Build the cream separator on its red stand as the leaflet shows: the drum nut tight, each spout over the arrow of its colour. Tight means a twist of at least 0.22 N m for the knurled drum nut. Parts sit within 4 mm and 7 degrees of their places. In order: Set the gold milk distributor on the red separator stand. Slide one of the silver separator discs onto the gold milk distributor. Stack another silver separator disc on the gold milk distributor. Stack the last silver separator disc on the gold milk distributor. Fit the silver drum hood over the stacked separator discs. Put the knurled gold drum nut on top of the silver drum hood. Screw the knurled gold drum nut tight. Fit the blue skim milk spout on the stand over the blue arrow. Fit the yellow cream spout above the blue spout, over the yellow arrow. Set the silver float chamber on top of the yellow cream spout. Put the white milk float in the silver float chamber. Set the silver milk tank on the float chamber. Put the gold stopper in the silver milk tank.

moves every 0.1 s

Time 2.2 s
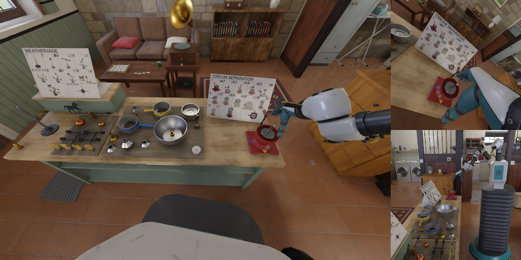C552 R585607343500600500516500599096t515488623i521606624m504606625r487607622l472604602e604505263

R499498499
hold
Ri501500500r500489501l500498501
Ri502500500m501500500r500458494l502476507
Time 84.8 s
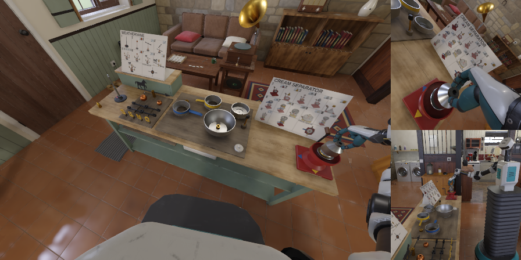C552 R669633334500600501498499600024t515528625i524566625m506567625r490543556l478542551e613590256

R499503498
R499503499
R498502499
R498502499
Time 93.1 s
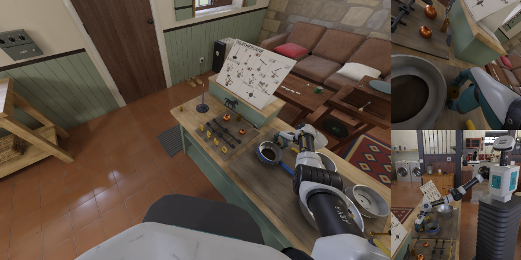C552 R628677361500600500483500599037t515520625i523572625m506572626r490540566l479539560e586602280

Ri500495500m500495500
Rt500505500i500495500m500494500
Rt500506500i500495500m500494500
Rt500501500i500501500m500497500
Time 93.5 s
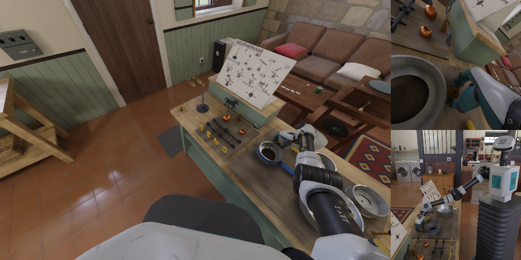C552 R628677361500600500483500599028t515523625i524567626m506566626r490540566l479539560e586601280

Rt500508498i500497499m500498498r500500499l500500499
Rt501515496i499494498m500495497r500500497l500500497
Rl501500497
R499496498t501513497r500500497
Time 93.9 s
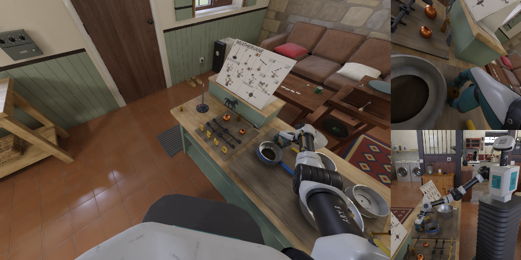C552 R628677361500600500483500599026t515526624i524567625m506566625r490540563l479539557e586601280

R500485496t501512497r500500497l501501498
R501472493r500500497l500500498
R501464489501495500500r500500497l500500498
R502463486500488500500t501512497i499493498m500494498r500500497l500500498
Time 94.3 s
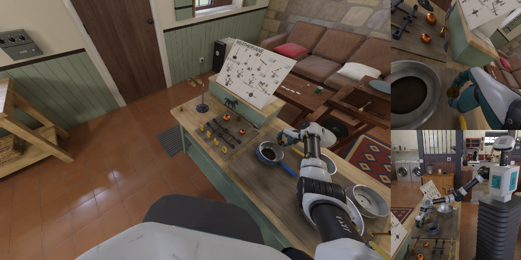C552 R629667358500600500479500598026t515526624i524567625m506566625r490540560l479540554e588607272

R503463484500482500500t501514496l500501498
R504463484500480500500t501516496i499492498m500492497r500501498l500501498
R504464483500479500500t501517495i499491498l500501498
R504464483500479501500r499501498
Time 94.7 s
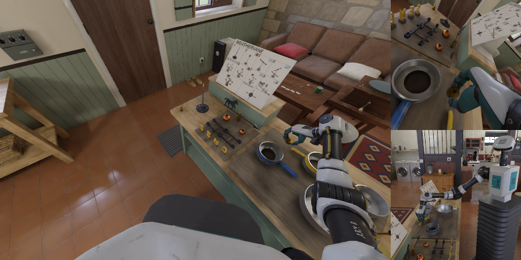C552 R630653352501600500453500588025t515526624i524567625m507566625r490541557l478541552e596604268

R504464482500479501500t501516496l500501499
R504463483500479501500
R503464483500479500500r500502499
R503463483500479500500
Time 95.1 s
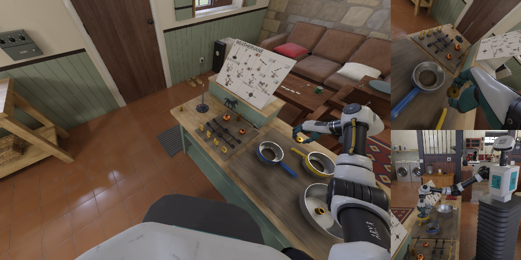C552 R632640345501600501429500570025t515526624i524567625m507566625r490543556l478542551e602597268

R504464483499479500500
R504463483499479501500
R503470486500483501500
R501482491
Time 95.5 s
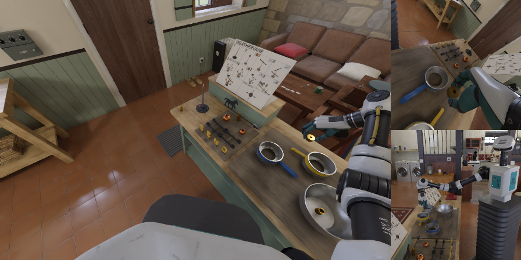C552 R634628339501600501413500550025t515526624i524567625m507566625r490543556l478542551e605590271

R499493496500497500500
hold
hold
R498498499
hold
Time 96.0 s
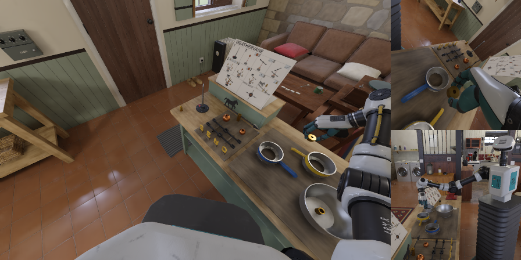C552 R634627339500600500413500549025t515526624i524567625m507566625r490543556l478542551e605589271

hold
R498499499
hold
hold
hold
